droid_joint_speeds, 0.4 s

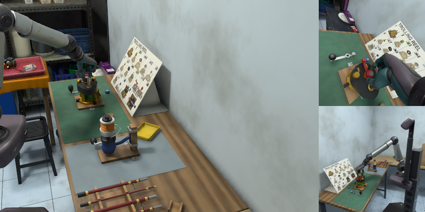R joints -38 19 18 101 -12 24 8, 365 434 143, 0 0 -100, 58 82 0, 14, tips 13 27 124, 16 67 126, 6 45 62, -10 43 56, -22 42 51. Torso joints 575. Base. Camera 639 -1053 794, 5 88 -48, 100 -5 3

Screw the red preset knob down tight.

[0.00, 0.00, 0.00, 0.00, 0.00, 0.00, 0.00, 0.76, 0.003, -0.014, 0.000, 0.000, 0.015, -0.001, 0.000, -0.003, 0.018, 0.000, -0.006, 0.015, 0.000, -0.004, 0.012, 0.000, 0.000, 0.000, 0.000]
